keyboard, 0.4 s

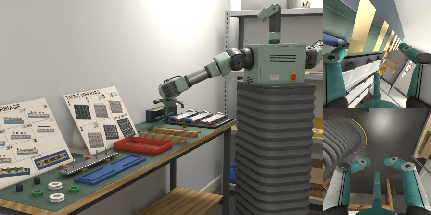R 760 387 2721, 2 100 -6, 86 2 51, 37, tips 0 -27 146, 23 14 147, -23 13 146. L 69 442 2709, 19 59 78, -56 -59 58, 110, tips 0 63 147, 55 -32 147, -54 -31 147. Base. Camera 505, 0 16 99, 100 0 0

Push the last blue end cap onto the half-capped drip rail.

L> a5 r1 s5 z9 index -1 1 0
